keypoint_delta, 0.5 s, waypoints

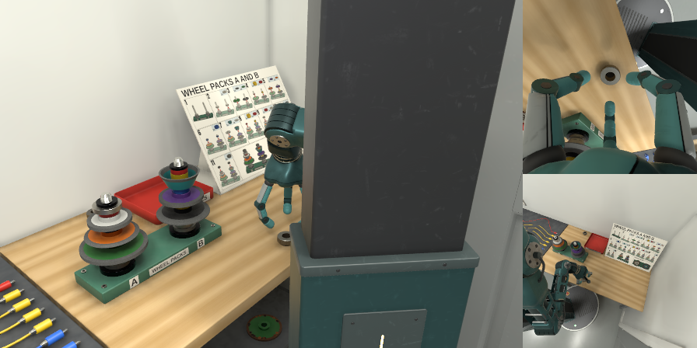R 49 480 827, 0 100 0, -11 0 -99, 60, tips 0 -42 152, 32 18 152, -32 18 152. Base. Camera 541, 0 41 91, 100 1 0

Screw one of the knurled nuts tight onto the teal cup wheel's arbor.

R501507499502500504500500495t500501501i504502501m496502500 B500500500
